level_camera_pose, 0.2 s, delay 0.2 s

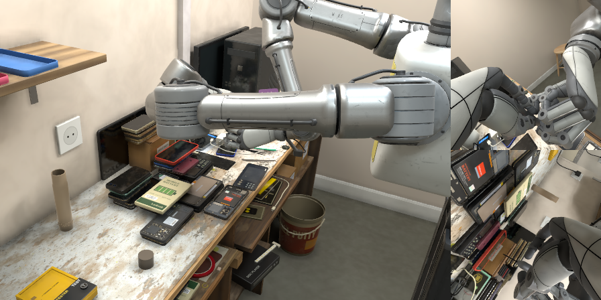R 50 541 1144, -58 23 79, -78 14 -61, 11, tips 16 31 122, 18 71 124, 7 46 77, -11 44 67. L 41 512 1142, 27 96 5, -70 23 -68, 1, tips 17 -42 134, 26 -59 136, 7 -60 135, -11 -65 130. Camera 710, 2 46 89, 100 -5 0
R513635536442523579422514439011t500500500i500500500m500500500r500500500 L510628536527596505430523432001t500500500i500500500m500500500r500500500

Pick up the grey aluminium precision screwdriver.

R513635535442523579422514439012m500501503r501499503 L510628536527596505430523432000t503487495i497511495m500502499
